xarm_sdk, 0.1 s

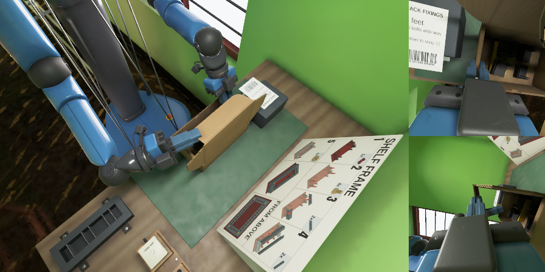R 586 -62 191, 35 93 13, 34 0 -94, 2. L 534 130 74, 45 0 -89, 0 -100 0, 9. Base. Camera 786 -231 730, -31 31 -90, 69 72 1
right.set_servo_cartesian([585.8, -61.9, 191.4, -82.1, -18.1, -23.2])
right.set_gripper_position(15)
left.set_servo_cartesian([534.0, 129.7, 74.1, 179.9, -27.0, 0.2])
left.set_gripper_position(82)
base.move(0.0, 0.0, 0.0)

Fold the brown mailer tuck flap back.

right.set_servo_cartesian([591.3, -61.5, 181.6, -75.7, -31.1, -26.5])
right.set_gripper_position(3)
left.set_servo_cartesian([533.9, 130.0, 74.3, 180.0, -27.1, 0.1])
left.set_gripper_position(74)
base.move(-0.1, 0.0, 0.0)
